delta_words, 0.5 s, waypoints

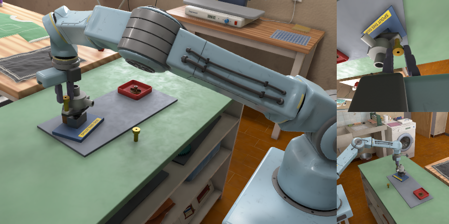R -239 450 792, 0 100 0, -65 0 -76, 21. Base. Camera 586, 4 52 85, 100 -9 0

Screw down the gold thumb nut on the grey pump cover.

R right 3 near 4 cw 22 close 6 B500500500
